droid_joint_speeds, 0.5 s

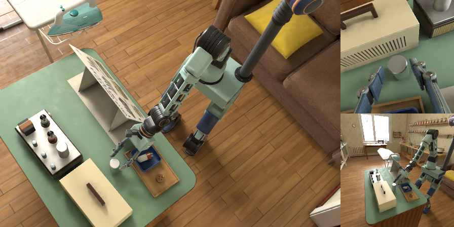R joints -10 30 -8 121 -144 12 -20, 622 -19 97, 65 -14 -75, -22 -97 -1, 57. Torso joints 300. Camera 986 271 1511, -43 -17 -89, -63 76 16

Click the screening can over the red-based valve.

[0.15, 0.20, 0.15, -0.11, -0.09, 0.10, 0.05, 0.58, 0.002]
